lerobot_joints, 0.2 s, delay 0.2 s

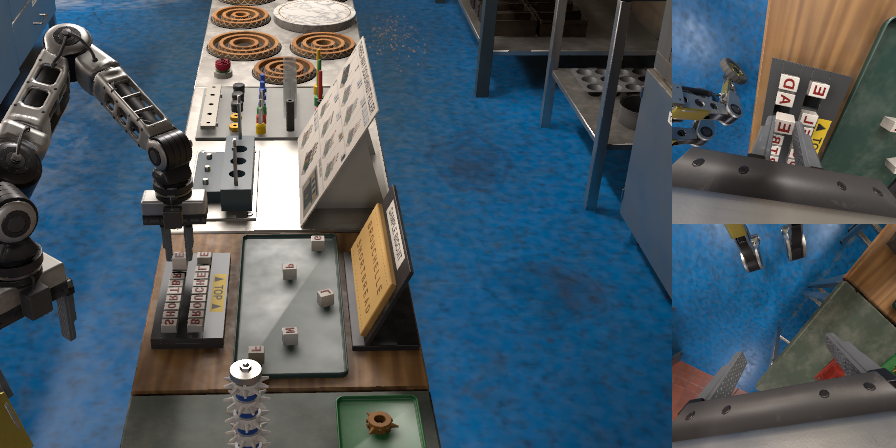R joints 112 14 -87 89 -68 98 -103, 403 -3 230, 0 0 -100, 0 100 0, 110. L joints 53 129 -70 134 100 -67 -42, 185 455 72, 1 1 -100, 76 65 1, 25. Torso joints 325. Base. Camera 1329 -547 1020, -53 68 -51, 78 62 2
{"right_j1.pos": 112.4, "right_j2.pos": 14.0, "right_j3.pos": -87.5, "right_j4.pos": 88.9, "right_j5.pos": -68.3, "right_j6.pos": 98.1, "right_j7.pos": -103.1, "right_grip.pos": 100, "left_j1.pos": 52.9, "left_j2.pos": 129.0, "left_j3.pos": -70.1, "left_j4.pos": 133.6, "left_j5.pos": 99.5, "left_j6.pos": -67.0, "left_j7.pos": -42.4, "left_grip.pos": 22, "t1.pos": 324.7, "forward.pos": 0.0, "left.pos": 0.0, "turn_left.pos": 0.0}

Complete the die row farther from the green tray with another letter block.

{"right_j1.pos": 112.4, "right_j2.pos": 14.0, "right_j3.pos": -87.5, "right_j4.pos": 88.9, "right_j5.pos": -68.3, "right_j6.pos": 98.1, "right_j7.pos": -103.1, "right_grip.pos": 100, "left_j1.pos": 52.9, "left_j2.pos": 130.0, "left_j3.pos": -71.4, "left_j4.pos": 134.3, "left_j5.pos": 99.1, "left_j6.pos": -66.1, "left_j7.pos": -43.0, "left_grip.pos": 0, "t1.pos": 324.7, "forward.pos": -0.3, "left.pos": 0.0, "turn_left.pos": 0.0}
